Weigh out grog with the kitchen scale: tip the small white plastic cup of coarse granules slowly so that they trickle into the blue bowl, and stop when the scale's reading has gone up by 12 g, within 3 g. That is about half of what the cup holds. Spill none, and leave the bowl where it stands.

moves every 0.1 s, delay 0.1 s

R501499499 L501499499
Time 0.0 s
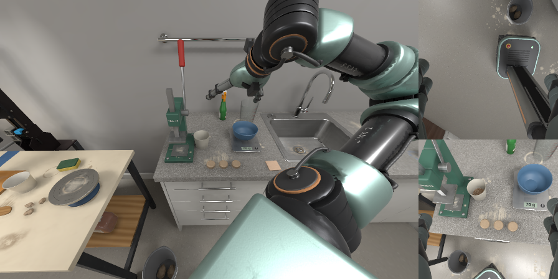C541 R516544352484573566598507516127t500425646i512574647m488574647e599530316 L394569215500600500570500572126t500575645i512426647m488426647e422496142 E454541

R501498499e500498500 L500498499
R501493499e500493500 L500493499e500494500
R500487499e500487500 L500487499e499488500
R500480499e500480499 L501481499e500481500
R500475499e502470491 L501476499e502477500
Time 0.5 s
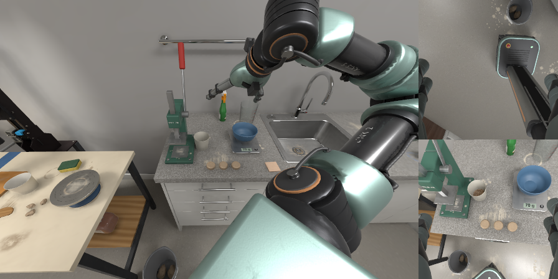C541 R516544352484573566598507516127t500425646i512574647m488574647e600531315 L393569215500600500570500572126t500575645i512426647m488426647e422497142 E454541

R501471499e505458478 L501472499e505474502
R501473498e503463483 L501473499e504476501
R501476498e501474495 L501476498e501477500
R499478499e500480502 L500478499e499479500
R499478500e500479501 L500478500e499479500
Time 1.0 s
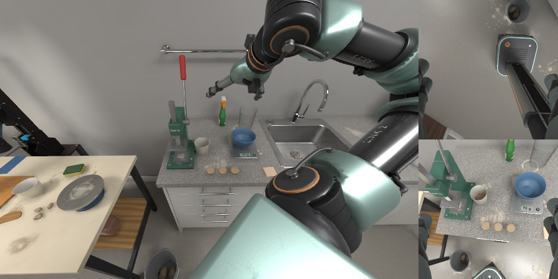C541 R516542352484573566598507516127t500425646i512574647m488574647e601525310 L394567215500600500570500572126t500575645i512426647m488426647e424495143 E454541

R500478500e500478500 L500478501e500478500
R501477499e500478500 L501478500e500478500
R501477498e500478500 L501478499e500478500
R501478498e500480502 L501478498e499479499
R500478499e500479501 L500478499e500479500
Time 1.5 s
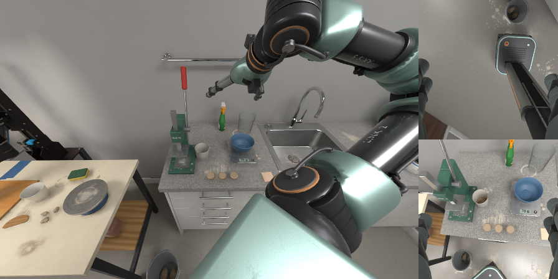C541 R516543352484573566598507516127t500425646i512574647m488574647e601525309 L394567215500600500570500572126t500575645i512426647m488426647e424495142 E454541

R500479500e499481503 L500479499e499479499
R500478500e500480502 L500479499e499479500
R500479499e500481502 L501479499e499479499
R501479499e499483505 L501479499e499479500
R501484498e496496517 L501484499e496483499
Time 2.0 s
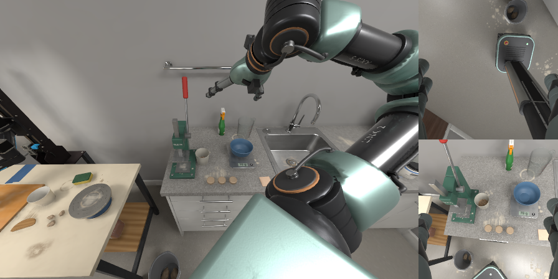C541 R516543352484573566598507516127t500425646i512574647m488574647e601526310 L394568215500600500570500572126t500575645i512426647m488426647e423496142 E454541

R501489499e496502518 L501489499e495488498
Re497502510
hold
hold
R501498498
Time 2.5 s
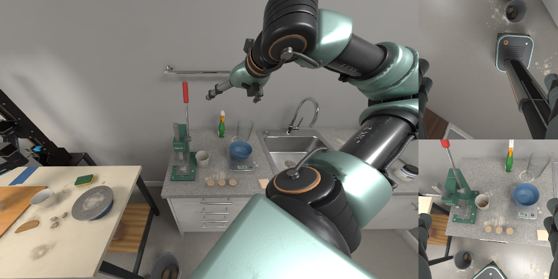C541 R516545352484573566598507516127t500425646i512574647m488574647e599530316 L394569215500600500570500572126t500575645i512426647m488426647e422496141 E454541

hold
E500496
E500476
E500445
E500416
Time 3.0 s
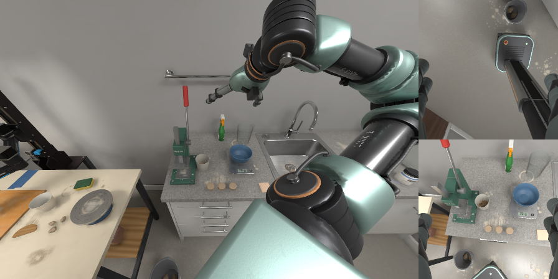C538 R516545352484573566598507516127t500425646i512574647m488574647e600530315 L394570214500600500570500572126t500575645i512426647m488426647e422497141 E454538

E500404
E500415
E500444
hold
hold
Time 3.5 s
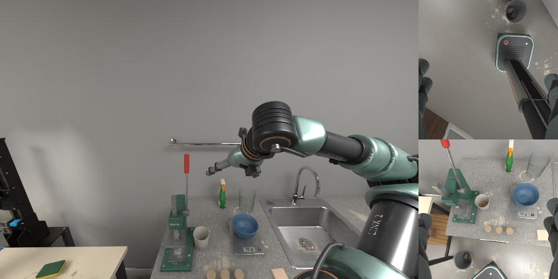C515 R516555349484573566598507517127t500425646i512574647m488574647e600540313 L394580212500600500570500572126t500575645i512426647m488426647e422507139 E454515

hold
hold
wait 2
R495503506499497499500t500505500i500495500m500495500
R489508514499494497500
R482516524498491496500t500504500i500496500m500496500
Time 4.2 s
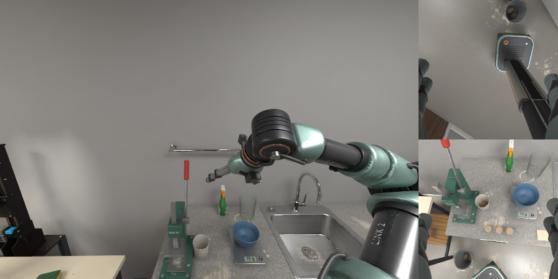C514 R515556350483573566598507518127t500426646i512572647m488572647e599541314 L394580212500600500570500572126t500575645i512426647m488426647e422507139 E454514

R477522531497488495500t500503501
R475528534496487495500t500510503i500492502m500492502
R477530533497488496500t500501500i500499500m500499500
R478534532497488497500t500507501i500494501m500494501e482535525
R481536531498489498500t500498499i500501499m500501499e482540523
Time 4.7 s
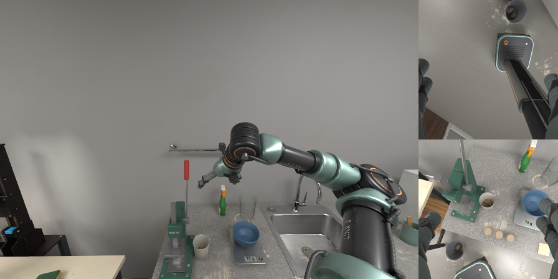C514 R504569365477579557593500537112t500436648i512565648m488565648e591551327 L394580212500600500570500572126t500575645i512426647m488426647e422507139 E454514

R483538529498490498500t500496498i500503499m500503499e488530513
R485542529498490499500e493518507
R487543527499491499500e498512502
R490544525499492500500e494527504
R492547524499493500500e493537504
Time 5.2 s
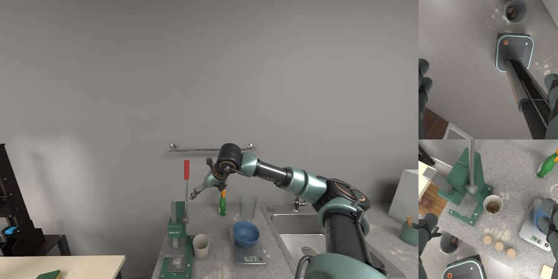C514 R495590381470582549585499553119t500432645i512567647m488567647e586565333 L394580212500600500570500572126t500575645i512426647m488426647e422507139 E454514

R494549521499494500500e492543501
R496549519500494500500
R498550517500494500500
R500552515500495500500
R501553512500496501500
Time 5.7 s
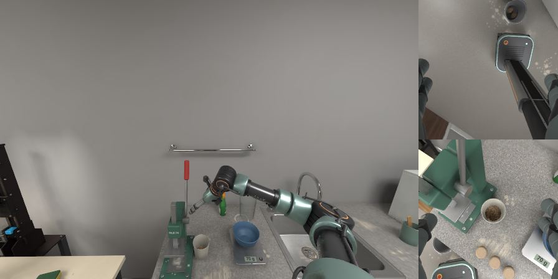C514 R491616392465583543578500563119t500431645i512567647m488567647e582585333 L394581212500600500570500572126t500575645i512426647m488426647e422507138 E454514

R502552509500496501500
R502553507501496500500
R502554505501496500500
R502554502501497500500
R502551499501497500500
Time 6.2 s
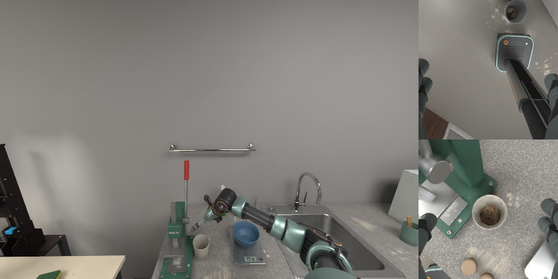C514 R492645398461583540573501569119t500431645i512567647m488567647e578604327 L394581212500600500570500572126t500575645i512426647m488426647e422507139 E454514

R502549497501497501500
R502536496
R501523496501499500500
R500509497
hold
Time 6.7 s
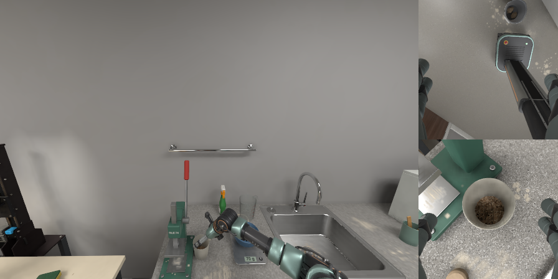C514 R492667397459582540570500572119t500431645i512567647m488567647e574617319 L394581212500600500570500572126t500575645i512426647m488426647e422507139 E454514

hold
hold
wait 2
R501497499
hold
hold
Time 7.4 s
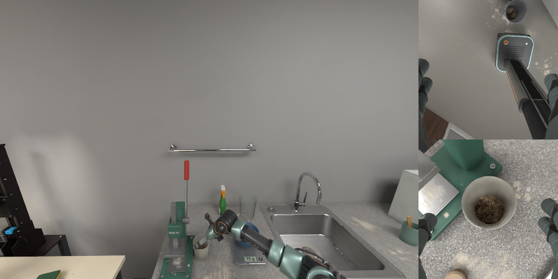C514 R492667397459582540570500572119t500431645i512567647m488567647e574617319 L394581212500600500570500572126t500575645i512426647m488426647e422507139 E454514

hold
R499509501t500507500i500496500m500496500
R496521505
R493530507i500496500m500496500
R491532508t500502500i500496500m500496500
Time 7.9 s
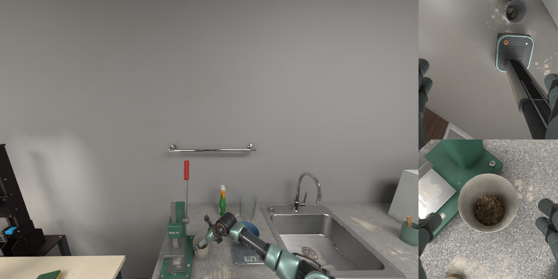C514 R491674399459582540570500572108t500438645i512563647m488563647e568623317 L394581212500600500570500572126t500575645i512426647m488426647e422507139 E454514

R491532507i500496500m500496500
R493528506t500501500i500496500m500496500
R496519504t500502500i500496500m500496500
R498511502t500503500i500496500m500496500
R499504500t500503500i500496500m500496500
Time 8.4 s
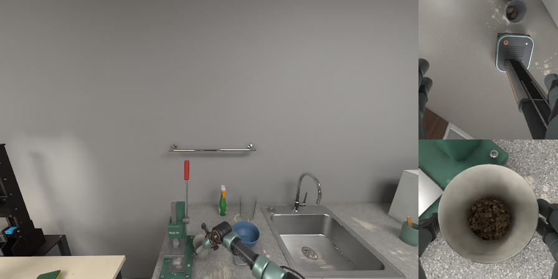C514 R488687402459582540570500572101t500440645i512558647m488558647e559629315 L394581212500600500570500572126t500575645i512426647m488426647e422507138 E454514

Rt500503500i500496500m500496500
Rt500503500i500496500m500496500
Rt500503500i500496500m500496500
Rt500503500i500496500m500496500
Rt500504500i500496500m500496500
Rt500504500i500495500m500495500
Rt500504500i500495500m500495500
Rt500503500i500495500m500495500
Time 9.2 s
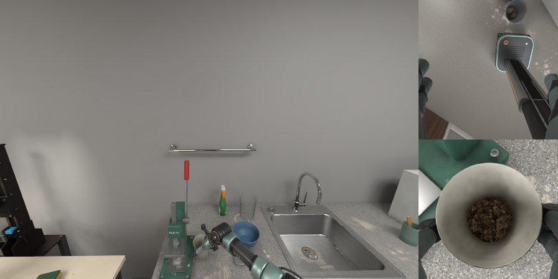C514 R487688402459582540570500572085t500447645i512549647m488549647e557629314 L394581212500600500570500572126t500575645i512426647m488426647e422507139 E454514

Rt500503500i500495500m500495500
Rt500504500i500495500m500495500
Rt500499500i500501500m500495500
Rt500501500i500500499m500500499
Rt500505500i500497500m500498500
Rt500510500i500493500m500495500
Rt500512500i500491500m500492500
hold
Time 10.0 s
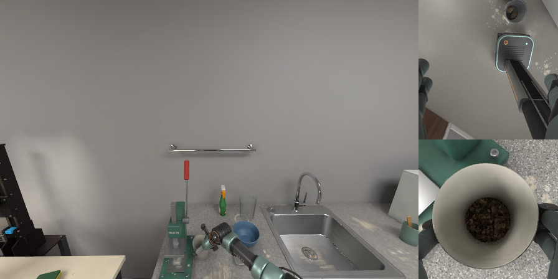C514 R487688402459582540570500572075t500451645i512544647m488543647e557629314 L394581212500600500570500572126t500575645i512426647m488426647e422507139 E454514

Rt500512499i500490499m500491499
R501498500
R501492500t500511500
R502484500499501500500
R504476500495506501500
R506471501491510502500
R507471502489513502500
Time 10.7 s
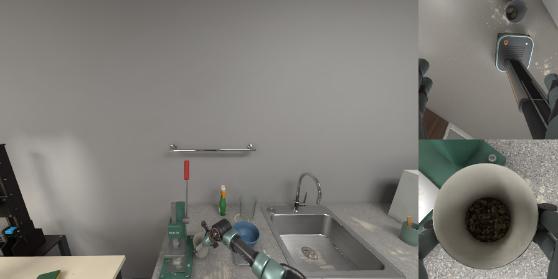C514 R488682402460583539572502569074t500452645i512544646m488542646e559627316 L394581212500600500570500572126t500575645i512426647m488426647e422507139 E454514

R508476502488514503500
R508482502487515504500
R509484503487515504500
R511485503488515504500
R512487502489515505500
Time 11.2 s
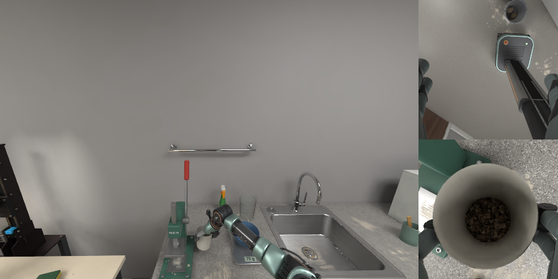C514 R492671404464588530586520546074t500452645i512544646m488542646e561621323 L394581212500600500570500572126t500575645i512426647m488426647e422507139 E454514

R513489502489515506500
R513490503489515507500
R513490503489515508500
R514491504490515508500
R515492504490515509500
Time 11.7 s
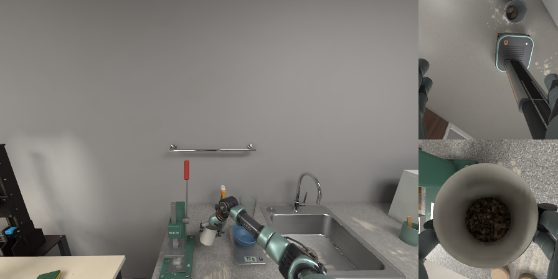C514 R498666405461589522592536516074t500452645i512544646m488542646e565615326 L394581212500600500570500572126t500575645i512426647m488426647e422507138 E454514

R516493503490515509500
R517494503491515509500
R518494503492514510500
R519495504492515511500
R519496504493515511500
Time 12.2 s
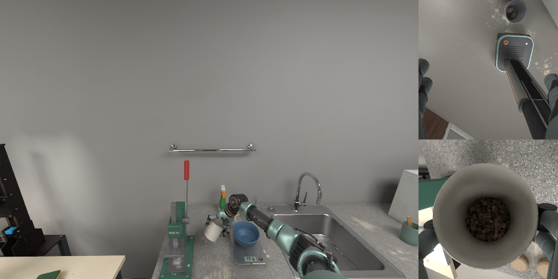C514 R506663408452586518585551485074t500452645i512544646m488542646e573608328 L394581212500600500570500572126t500575645i512426647m488426647e422507138 E454514

R519497504494515511500
R520497504494515511500
R521498504495514512500
R522499504495515512500
R523500504496515513500
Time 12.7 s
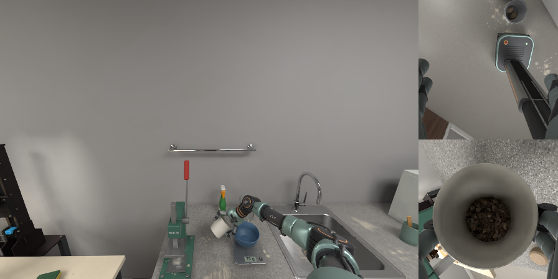C514 R515662411440577523565563457074t500452645i512544646m488542646e583599326 L394581212500600500570500572126t500575645i512426647m488426647e422507138 E454514

R522499503497515513500
R523500504498515513500
R523501504498515513500
R524502504498515513500
R524502504499514514500
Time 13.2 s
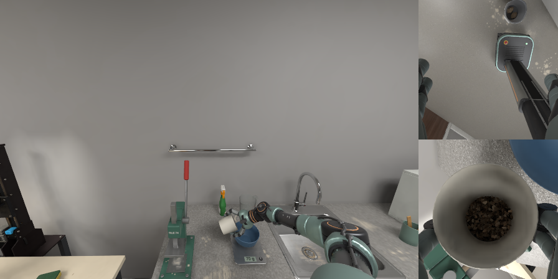C514 R527662414432564537535572440074t500452645i512544646m488542646e590590324 L394581212500600500570500572126t500575645i512426647m488426647e422507139 E454514

R522501504500512513500
R519502503500511512500
R513500502501508509500
R508500501501505505500
R503499500500502502500
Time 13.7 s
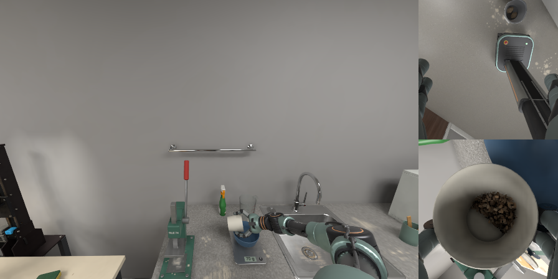C514 R537664417429550551507576435074t500452645i512544646m488542646e592592321 L394580212500600500570500572126t500575645i512426647m488426647e422507139 E454514

R500498499
hold
hold
hold
hold
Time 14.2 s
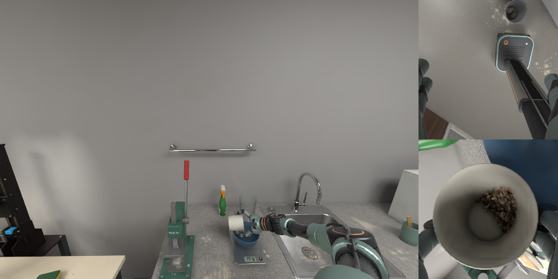C514 R538664417429548552504576435074t500452645i512544646m488542646e592592321 L394581212500600500570500572126t500575645i512426647m488426647e422507139 E454514

R500498498
hold
hold
hold
R500498498501500502500
R501498498501500504500
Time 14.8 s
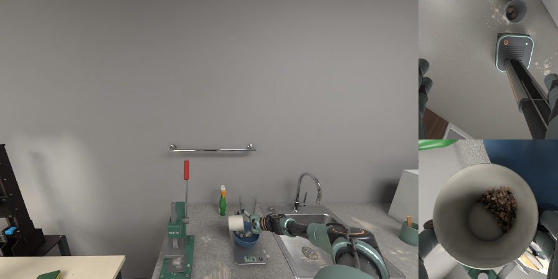C514 R538664417429548552504576435074t500452645i512544646m488542646e592592321 L394581212500600500570500572126t500575645i512426647m488426647e422507139 E454514

R503497498501500507500
R504497498501500508500
R504497498501500509500
R504497498501500509500
R504497498501500509500
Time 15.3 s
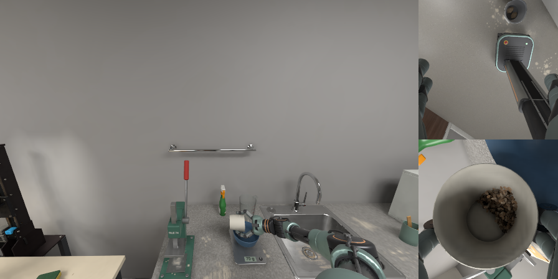C514 R539663417424538552494577436074t500452645i512544646m488542646e591597319 L394581212500600500570500572126t500575645i512426647m488426647e422507139 E454514

R504497498501500508500
R503497499501500508500
R503498499501500509500
R503498498501500508500
R503498498501500507500
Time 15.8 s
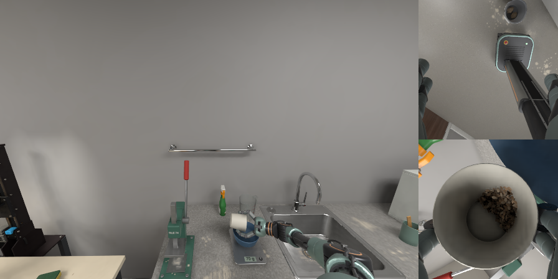C514 R541662417419525553482576437074t500452645i512544646m488542646e587604318 L394581212500600500570500572126t500575645i512426647m488426647e422507139 E454514

R503498498501500505500
R501498498501500503500
R496498499
R494498500500500501500
R503498498500500502500
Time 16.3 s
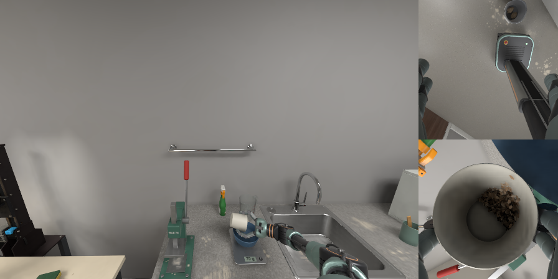C514 R540661416417519553478575438074t500452645i512544646m488542646e585607318 L394581212500600500570500572126t500575645i512426647m488426647e422507139 E454514

R513498497
R505499498
R492498500500500501500
R497498499
R510498498501500501500
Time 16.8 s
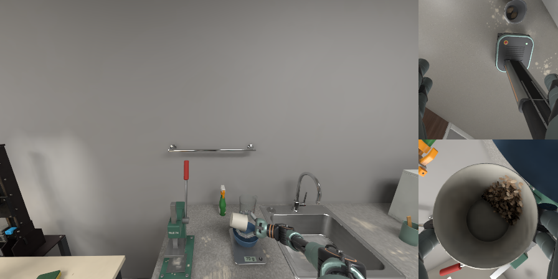C514 R540661416417518553476574438074t500452645i512544646m488542646e584608318 L394580212500600500570500572126t500575645i512426647m488426647e422507139 E454514

R504499498501500501500
R491499499500500502500
R497498499500500502500
R510498497
R504499498
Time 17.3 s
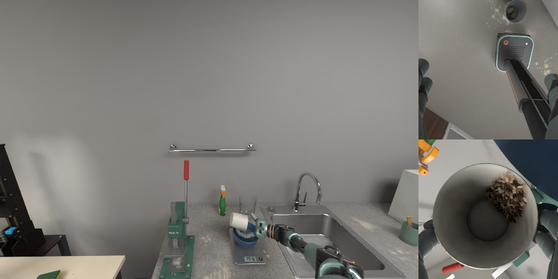C514 R542661416417515553474574438074t500452645i512544646m488542646e583609318 L394581212500600500570500572126t500575645i512426647m488426647e422507139 E454514

R491499500
R497498499
R510498497
R509498498
R498499499
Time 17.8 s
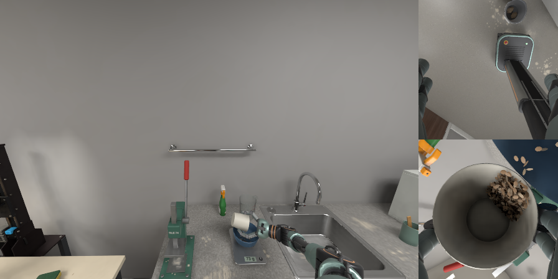C514 R544661416417515553474574438074t500452645i512544646m488542646e583609318 L394581212500600500570500572126t500575645i512426647m488426647e422507139 E454514

R495499499
hold
R499498499
hold
hold
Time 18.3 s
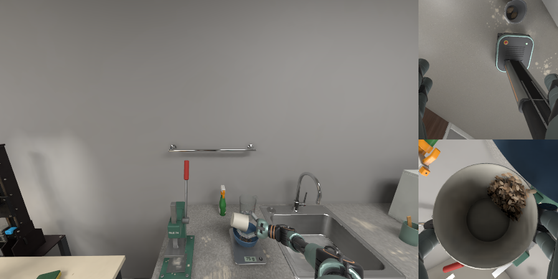C514 R542661416417515553474574438074t500452645i512544646m488542646e583609318 L394581212500600500570500572126t500575645i512426647m488426647e422507139 E454514

hold
hold
hold
hold
hold
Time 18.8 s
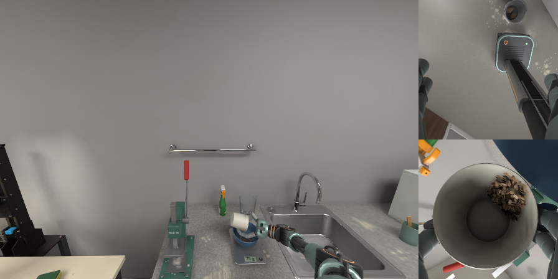C514 R542661416417515553474574438074t500452645i512544646m488542646e582609319 L394581212500600500570500572126t500575645i512426647m488426647e422507139 E454514

hold
hold
hold
R496498499
R493498499
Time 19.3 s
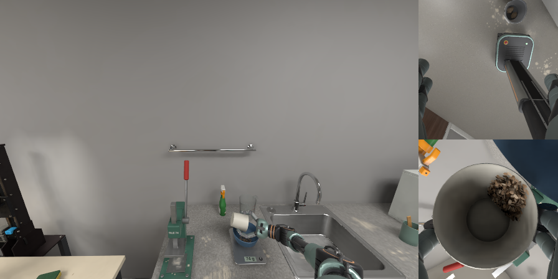C514 R542661416417515553474574438074t500452645i512544646m488542646e582609319 L394581212500600500570500572126t500575645i512426647m488426647e422507139 E454514

R502499498
R513499497
R505499498
R491498500
R496498499
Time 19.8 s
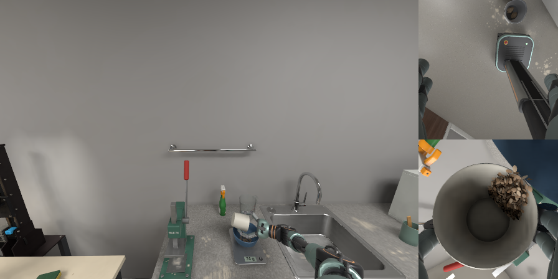C514 R542661416417515553474574438074t500452645i512544646m488542646e582609319 L394580212500600500570500572126t500575645i512426647m488426647e422507139 E454514

R509498498
R504499498
R491499499
R497499499
R510498498
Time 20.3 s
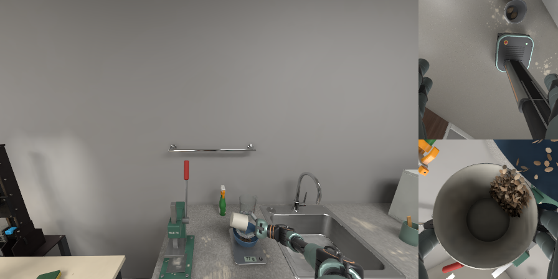C514 R541661416417515553474574438074t500452645i512544646m488542646e582610318 L394580212500600500570500572126t500575645i512426647m488426647e422507139 E454514

R504498498
R491498499
R496499499
R510499498
R509499498
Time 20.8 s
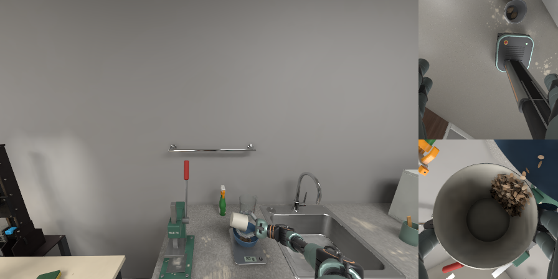C514 R542661416417515553474574438074t500452645i512544646m488542646e583610318 L394581212500600500570500572126t500575645i512426647m488426647e422507139 E454514

R498498499
R494498499
hold
hold
hold
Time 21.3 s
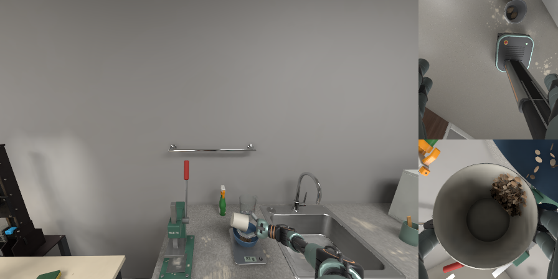C514 R542661416417515553474574438074t500452645i512544646m488542646e583609318 L394581212500600500570500572126t500575645i512426647m488426647e422507139 E454514

hold
hold
hold
hold
hold
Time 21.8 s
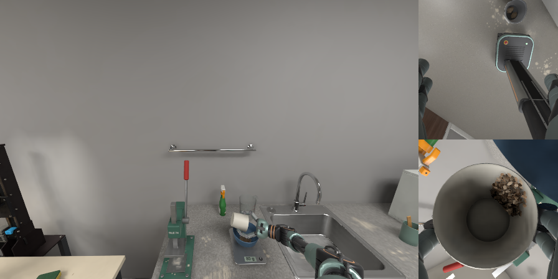C514 R542661416417515553474574438074t500452645i512544646m488542646e583609318 L394581212500600500570500572126t500575645i512426647m488426647e422507139 E454514

hold
R495499499
R493499499
R503498499
R514498497
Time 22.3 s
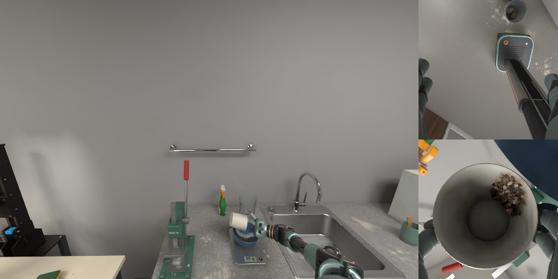C514 R541661416417515553474574438074t500452645i512544646m488542646e583610318 L394581212500600500570500572126t500575645i512426647m488426647e422507139 E454514

R509498498
R497499499
hold
R497499499
hold
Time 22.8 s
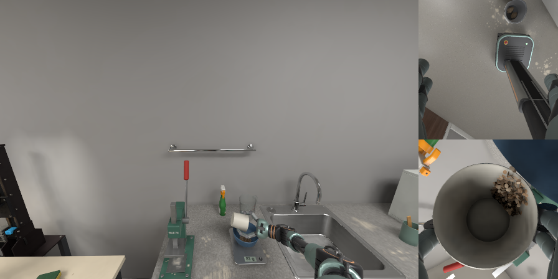C514 R542661416417515553474574438074t500452645i512544646m488542646e582609319 L394581212500600500570500572126t500575645i512426647m488426647e422507139 E454514

hold
R500498498
hold
hold
hold
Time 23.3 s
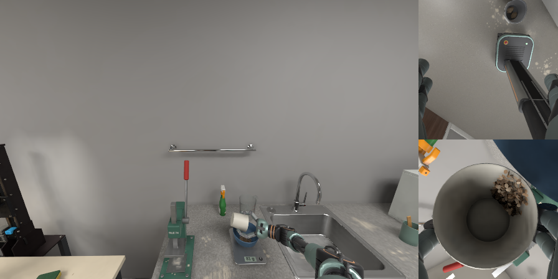C514 R542661416417515553474574438074t500452645i512544646m488542646e583609318 L394581212500600500570500572126t500575645i512426647m488426647e422507139 E454514

hold
R499499499500500496500
R497500500499500492500
R495500500499500486500
R492500499498500482500
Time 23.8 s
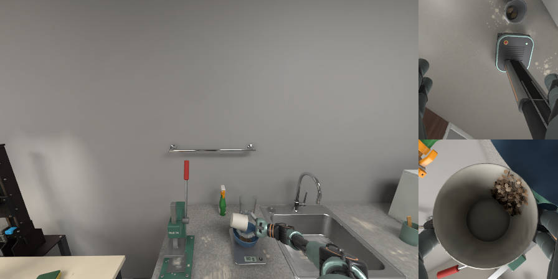C514 R541662417418522553480575437074t500452645i512544646m488542646e585607318 L394581212500600500570500572126t500575645i512426647m488426647e422507139 E454514

R490500498498499480500
R488501497498497480500
R485499497499495481500
R482497496500492483500
R479496495500489484500
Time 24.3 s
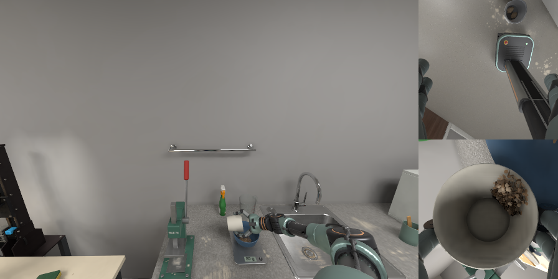C514 R535663416428550548509576435074t500452645i512544646m488542646e592592321 L394581212500600500570500572126t500575645i512426647m488426647e422507139 E454514

R477496494500487485500
R476495493501486486500
R477495492502485487500
R477496493502485487500
R478497493503485487500
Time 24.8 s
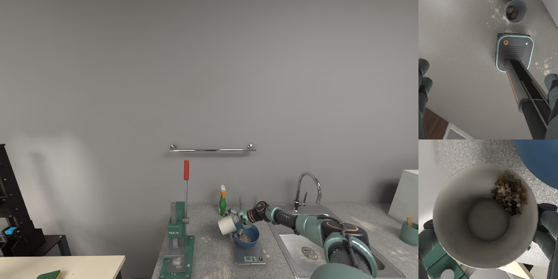C514 R523662413433567532543570443074t500452645i512544646m488542646e589591325 L394581212500600500570500572126t500575645i512426647m488426647e422507139 E454514

R478498493504485487500
R479499493505484487500
R480499493505485487500
R480499493506485488500
R481500494507485489500
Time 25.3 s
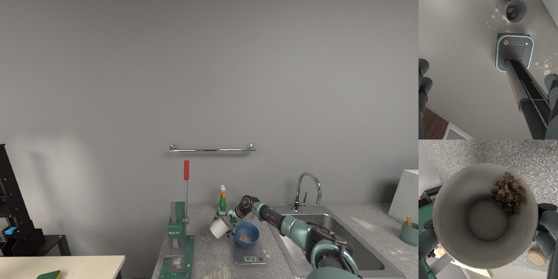C514 R511662409444581521573559467074t500452645i512544646m488542646e579602327 L394581212500600500570500572126t500575645i512426647m488426647e422507139 E454514

R482501494507485489500
R482502494508485489500
R483503493508485489500
R484503494509485490500
R484504494509485491500
